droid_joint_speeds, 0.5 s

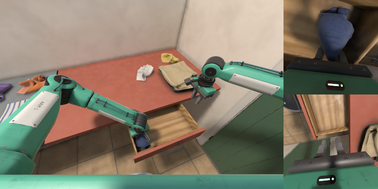R joints 82 59 -87 113 85 -88 -56, 529 -297 959, 0 0 -100, 94 33 0, 29. L joints 77 14 -121 105 60 -65 -51, 430 16 725, 10 3 -99, -42 91 -1, 37. Torso joints 655. Base. Head 0 48. Camera 134 -2 1444, 67 0 -75, 0 -100 0

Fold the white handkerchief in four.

[0.00, 0.00, 0.00, 0.00, 0.00, 0.00, 0.00, 0.74, 0.05, 0.04, 0.03, -0.04, 0.08, 0.02, -0.11, 0.67, 0.000, 0.000, 0.000, 0.000, 0.00, 0.00]
